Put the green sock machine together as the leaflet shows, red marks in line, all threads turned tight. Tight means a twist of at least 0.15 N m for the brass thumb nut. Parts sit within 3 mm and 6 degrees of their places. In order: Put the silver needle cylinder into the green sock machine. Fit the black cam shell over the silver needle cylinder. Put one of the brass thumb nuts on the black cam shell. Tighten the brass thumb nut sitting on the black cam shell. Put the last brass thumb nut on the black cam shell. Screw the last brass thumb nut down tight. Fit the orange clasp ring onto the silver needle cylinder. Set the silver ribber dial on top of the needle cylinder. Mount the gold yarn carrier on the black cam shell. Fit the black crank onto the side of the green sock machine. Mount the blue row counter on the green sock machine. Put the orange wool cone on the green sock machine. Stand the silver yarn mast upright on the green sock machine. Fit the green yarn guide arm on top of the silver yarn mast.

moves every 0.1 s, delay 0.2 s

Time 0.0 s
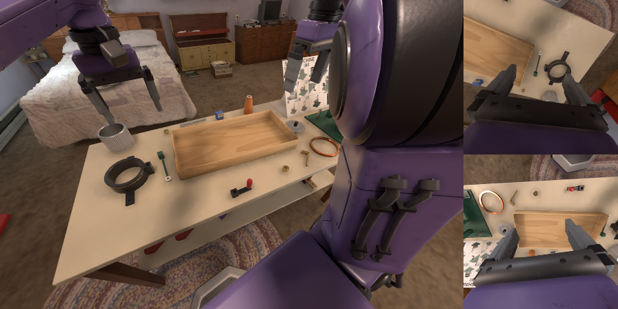C547 R544543353500600500415500447094e525505272 L440550330500600500415500447094e438520249 E468547

hold
R500498500 L500498500
R500494500e500494500 L500494500e500494500
R500488500e500488500 L500488500e500488500
R500482500e499480500 L500481500e500480499
R500476499e500476500 L500475499e500476500
R500470499e501473500 L500470500e500475502
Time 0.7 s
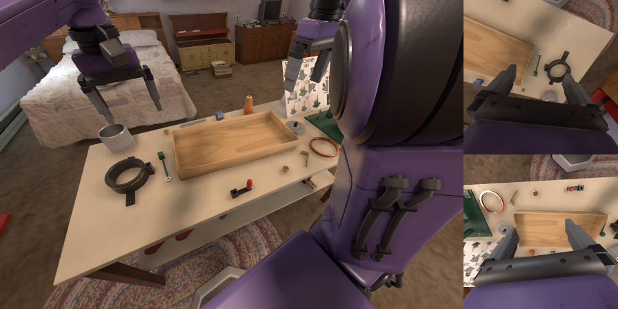C547 R544542353500600500415500447094e525505272 L440550330500600500415500447094e438520249 E468547

R500467499e502472500 L500468500e500475502
R500468500e502472501 L500468500e500475503
R500471500e501473500 L500471500e500474501
R500473500e500473500 L500472500e500474500
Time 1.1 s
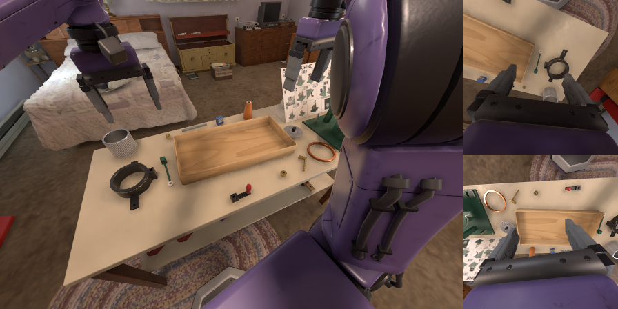C547 R544541352500600500415500447094e525505273 L440549330500600500415500447094e438521250 E468547

R500473500e500473500 L500473500e500473500
R500472500e500473500 L500473500e500473500
R500474500e500473500 L500474500e500472499
R500474500e500473500 L500474500e500472499
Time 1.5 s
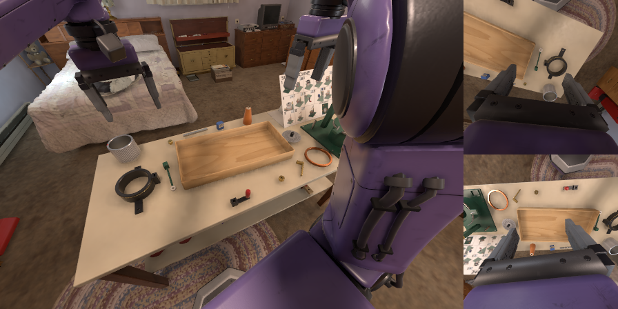C547 R544541353500600500415500447094e525503273 L440548330500600500415500447094e438520250 E468547

R500474500e499473500 L500474500e500472499
R499472500e500473500 L500472500e500473500
R499473500e500473500 L500473500e500473500
R500473500e500473500 L500473500e500473500
